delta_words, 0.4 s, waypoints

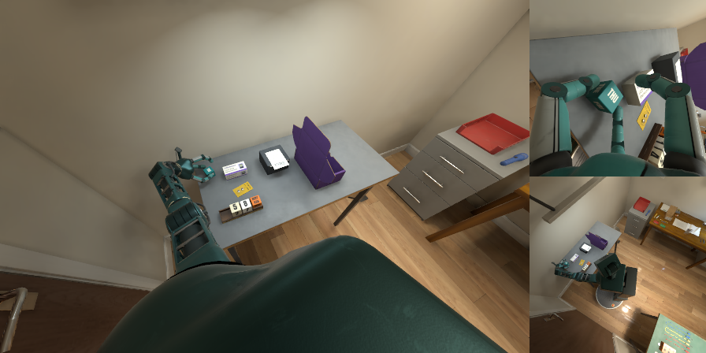R -275 664 536, 63 58 52, 77 -41 -49, 61, tips 0 -39 152, 33 19 152, -34 20 152. Base. Head -44 54. Camera 1518, 0 81 59, 100 0 0

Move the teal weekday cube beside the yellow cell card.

R right 1 down 3 away 1 tipaway 0 open 1t500500500i500500500m500500500 B500500500
